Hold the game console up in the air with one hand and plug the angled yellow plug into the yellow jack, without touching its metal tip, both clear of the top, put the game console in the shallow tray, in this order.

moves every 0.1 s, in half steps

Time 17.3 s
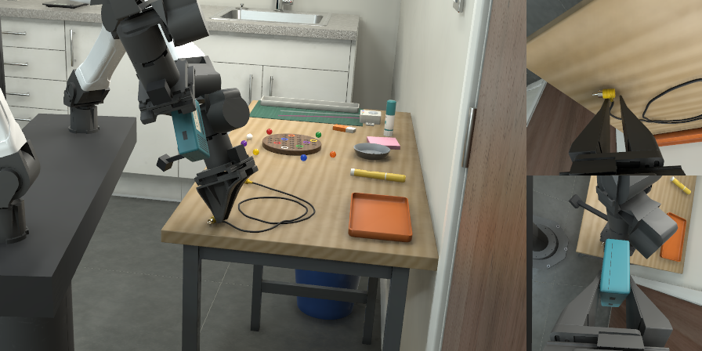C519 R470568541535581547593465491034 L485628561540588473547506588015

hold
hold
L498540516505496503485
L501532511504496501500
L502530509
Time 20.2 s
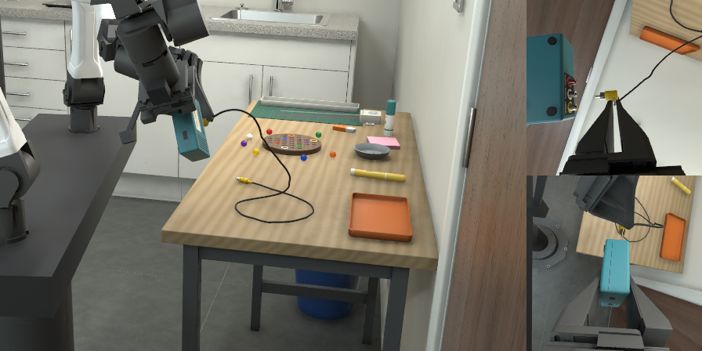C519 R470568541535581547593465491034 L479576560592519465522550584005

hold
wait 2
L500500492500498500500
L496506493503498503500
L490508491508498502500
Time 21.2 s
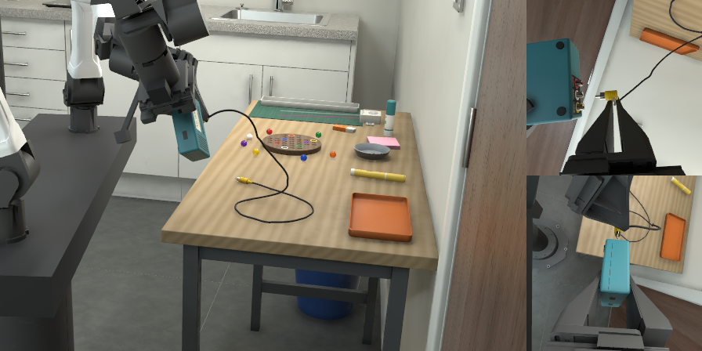C519 R470568541535581547593465491034 L476575559591521465522548585005

L490442491
L493444494
hold
hold
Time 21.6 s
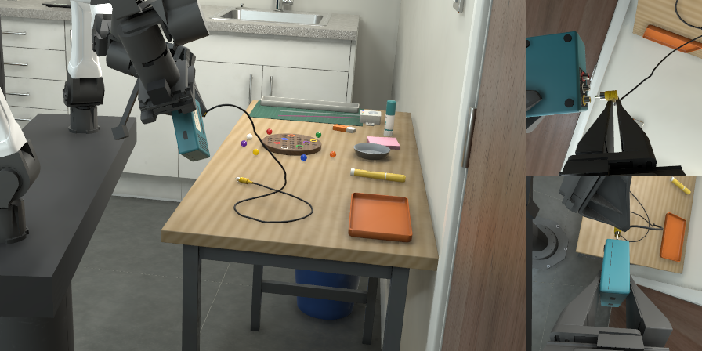C519 R470568541535581547593465491034 L475572558591519464523550584005

hold
L498466499492500498500
hold
R507478504505498495500 L499464498
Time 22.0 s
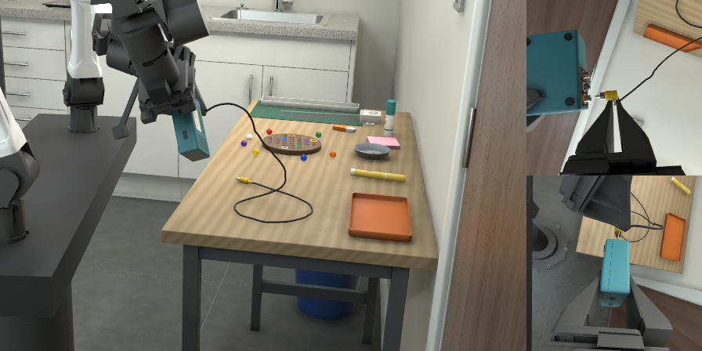C519 R470568541535581547593465491034 L475572558591519464522550584005

R512472503504498493500 L499458496491500495500
R515468504505500491500 L500454492489500495500
R516466502 L498452491
R514470504503500490500 L501450490
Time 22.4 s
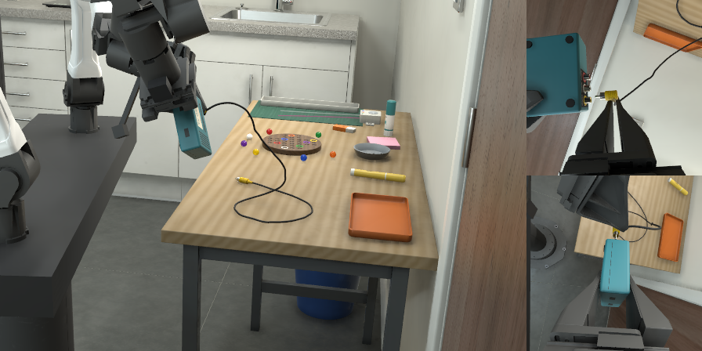C519 R471567541536581547593464490034 L475572558591519464523550584005

R512474503 L499448489487502494500
L499448489
L499450489
L499448489
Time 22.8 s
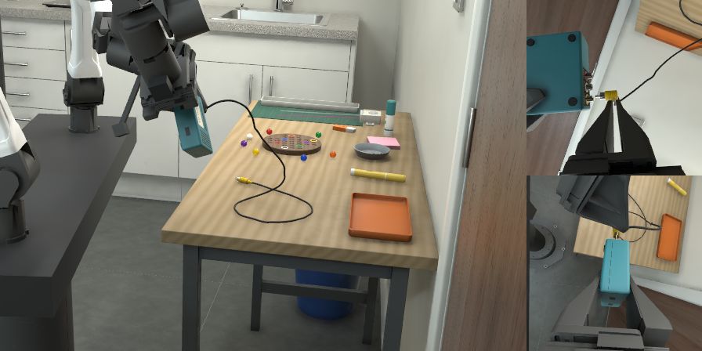C519 R471566541537581547593464491034 L476571558592518464523551583005

L499446489487500494500
L499446489
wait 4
R509480505503498495500 L493450486486504496500
R509480506505498495500 L489444480483506495500
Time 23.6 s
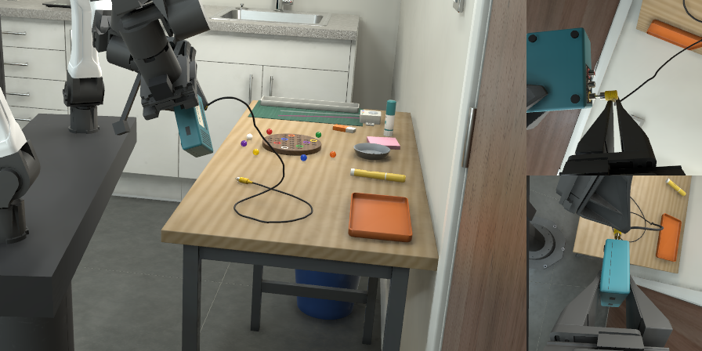C519 R471566541537580547592463491034 L476569557592517464523552582005

R508480510 L486438475479508494500
R505482512507496496500 L483432471477512494500
L483432471
L483432471
hold
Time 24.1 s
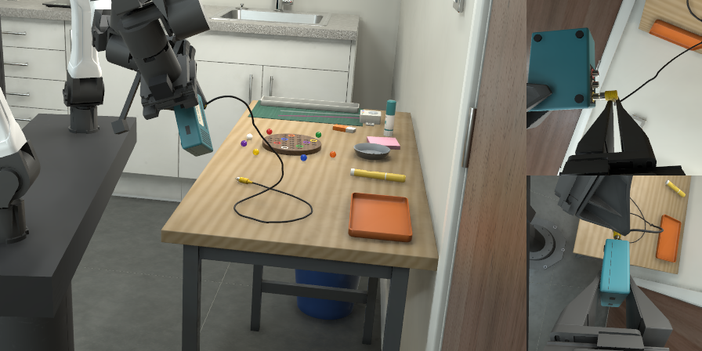C519 R471566542536580548593463491034 L475568556591516462525553581005

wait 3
R509484505503498495500 L490462477491508495500
L492482475499508496500
R507486504 L489480470502510494500
R507486506 L487474465500512494500
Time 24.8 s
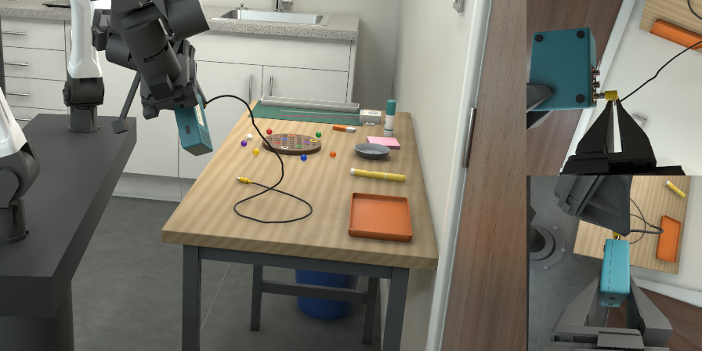C519 R471566542536580548593463491034 L475568556591516462525551582005

R506488508505498497500 L484468460495512495500
L481462455491514495500
R504488509505496497500 L478458453486514496500
R503490511 L471444445479518494500
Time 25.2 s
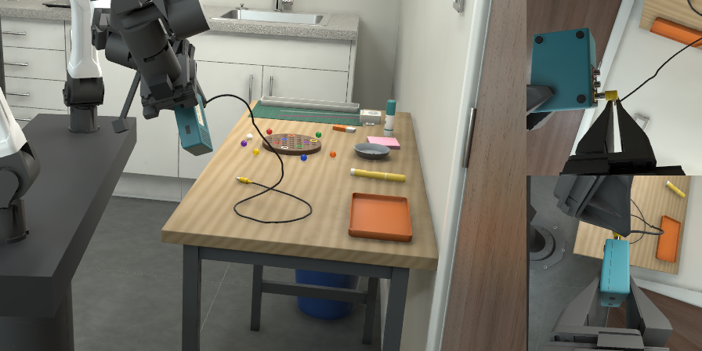C519 R471566542536580548593463491034 L475568555591516461526549583005

R496494522510492501500 L447394411455532492500
R489498532513486506500 L415336376428550489500
R482502543516482509500 L379272351404566487500
R475504553520476512500 L344214332382584483500
R474506559524474513500 L319178325371594480500
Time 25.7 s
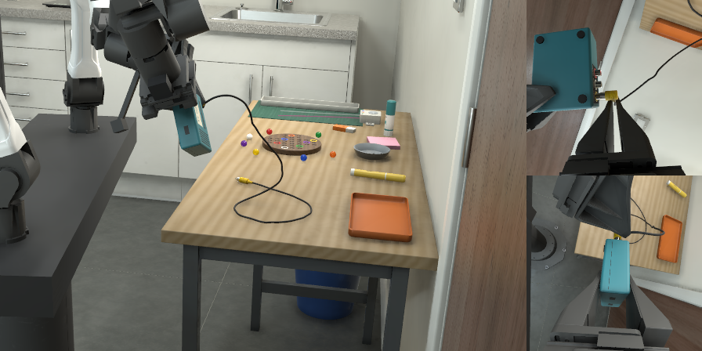C519 R470566542535580548593465492034 L474567554590515460528550582005

R473506563525472515500 L303150323361602477500
R473506563 L301144324359602477500
L302142327359602477500
hold
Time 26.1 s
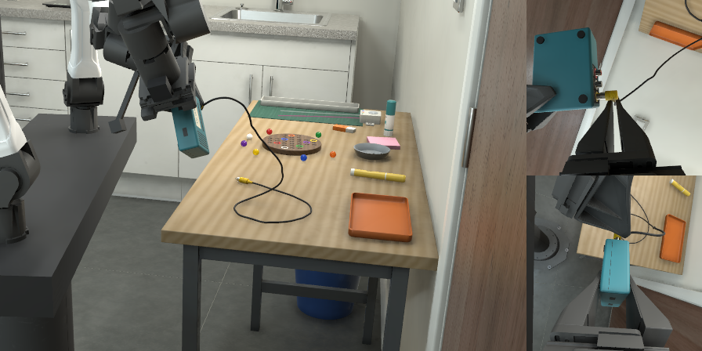C519 R470567543533581548594467492034 L473567553590516459528551582005

R478498560525474509500 L315156334364596476500
R488494546520480503500 L365234356391574481500
R499486529513488497500 L421326387426546488500
R510480511508496492500 L467416437462520494500
R520474495502502486500 L504490486497498497500
R523472490500506485500 L518520511511490499500
R525470486498506483500 L524534525519484499500
L526534526521484499500
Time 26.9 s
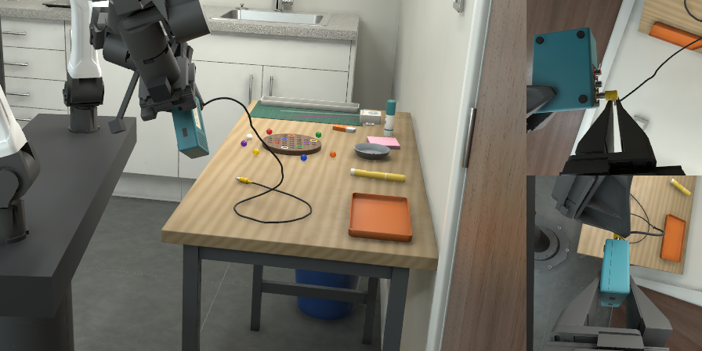C519 R470567542534581548594466491034 L474569555590519462525550583005

L521530522519488499500
R518474496500502485500 L512512503509494498500
R512476501503500488500 L500494485501502498500
R512476503 L497490481499504498500
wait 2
R503482511506496493500 L488458468483510495500
R495488519509492498500 L473420447464520494500
R487494532512488501500 L446364417442536491500
R480498542517482507500 L415304386417552486500
R474502551520478510500 L379240364393570482500
R467506561525474515500 L342180348371586478500
R460508570526470517500 L311132341354600473500
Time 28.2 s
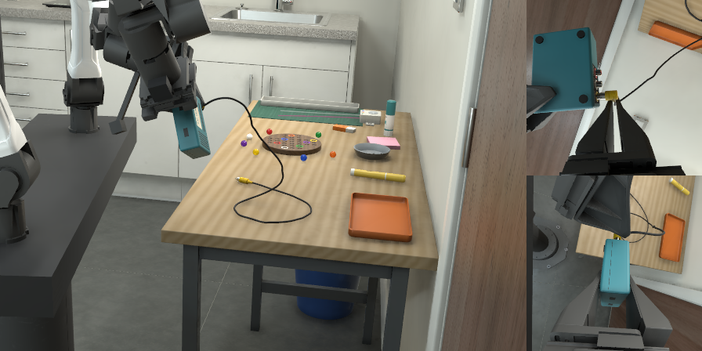C519 R470567542534581547594466491034 L474568554591517461526551582005

R455510575530468519500 L286094341340610469500
R454510579530466520500 L277076345337614468500
R454510579532466519500 L271066349333616467500
L271064351333616467500
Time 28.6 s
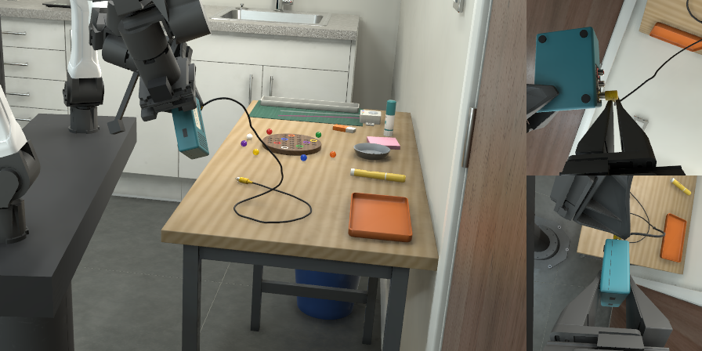C519 R470568543533582548594467492034 L473567552590516460527552581005

hold
R456508577532468519500 L274066356335616466500
R457506575531468517500 L281078358339612467500
R466502565527474514500 L322138363360594473500
R476498551523478508500 L366212373385574479500
R486494538517484505500 L410288395415554485500
R495490526513490499500 L450364424445534489500
R505484512508496494500 L482432466474514495500
R513478499503502490500 L510490509501498498500
R516476494501504488500 L522520535516488500500
R518474488499506487500 L530538551527484501500
L529540553527482501500
L525534546525486500500
R513478499501502488500 L514514526513492499500
R510480503503500490500 L506494508503498497500
R509480505 L503488503501500496500
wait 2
L505492505501498498510
L502494509502498499509
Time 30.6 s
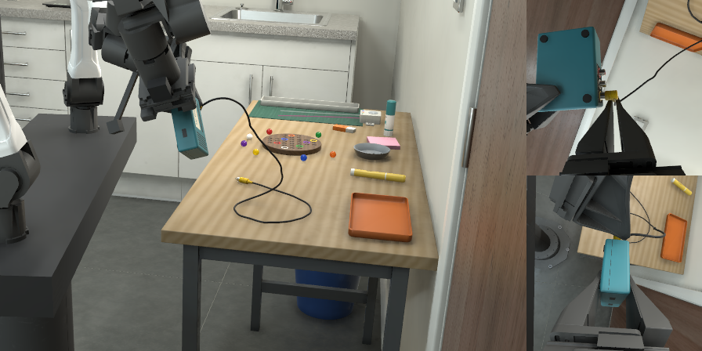C519 R470567542534582547594466491034 L474569555591518463524551583010

L483504518505498503500
L456514534510502509500
R514478504503500488500 L421528564525512523500
R520478503502498484500 L393538597540522538500
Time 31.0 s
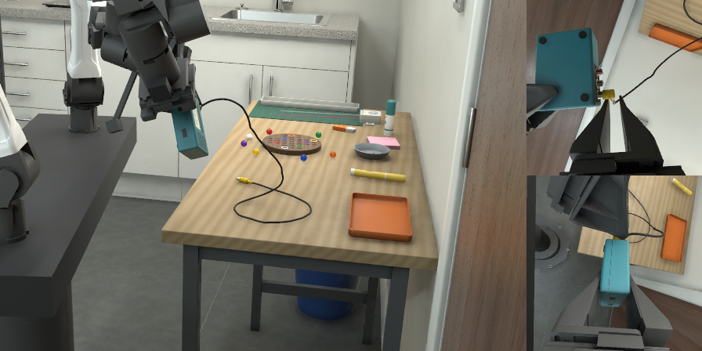C519 R470567541534582547594466491034 L473569555591519462524550583014

R543484510500494475500 L397534621550530553500
R570492519498488462500 L417526633555536567500
R607500533494478447500 L440522639552538576500
R643508545492470431500 L455516637547536585500
